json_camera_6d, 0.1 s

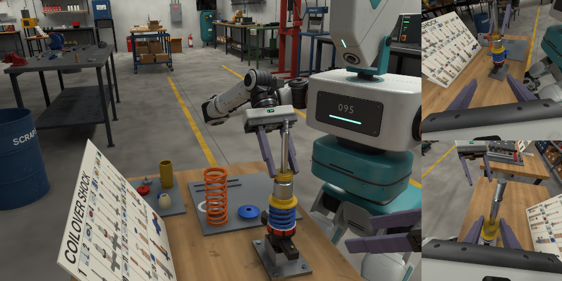R 176 73 805, 18 90 -39, -98 12 -18, 45. L 295 177 633, -53 32 78, 74 -28 61, 88. Base. Camera 1357, -4 -93 -37
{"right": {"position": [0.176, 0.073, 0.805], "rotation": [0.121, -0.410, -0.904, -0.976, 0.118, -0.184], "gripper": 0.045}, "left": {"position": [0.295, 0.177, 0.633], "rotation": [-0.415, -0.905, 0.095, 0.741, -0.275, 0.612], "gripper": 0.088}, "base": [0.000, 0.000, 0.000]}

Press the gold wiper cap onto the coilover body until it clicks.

{"right": {"position": [0.176, 0.078, 0.808], "rotation": [0.122, -0.404, -0.907, -0.976, 0.117, -0.183], "gripper": 0.035}, "left": {"position": [0.295, 0.177, 0.633], "rotation": [-0.415, -0.905, 0.095, 0.741, -0.275, 0.612], "gripper": 0.088}, "base": [0.000, 0.000, 0.000]}
